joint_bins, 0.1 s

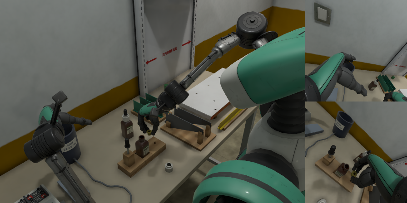R joints -48 143 51 122 63 -57 92, 487 -91 120, 0 0 -100, 100 3 0, 16, tips 15 29 125, 23 61 125, 7 60 125, -10 41 64, -22 39 57. L joints 45 14 7 107 55 -85 41, 578 152 308, 13 -85 -51, -99 -8 -12, 96, tips 15 12 123, 21 -106 124, 4 -106 125, -13 -107 122, -28 -104 102. Torso joints 238. Base. Camera 13 514 767, 50 -66 -56, -81 -58 -3

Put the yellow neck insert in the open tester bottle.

124 133 136 123 132 123 127 33 128 128 128 128 128 128 128 128 128 128 128 128 128 128 128 128 128 128 128 128 128 128 255 128 128 128 128 128 128 128 128 128 128 128 128 128 128 128 128 128 128 128
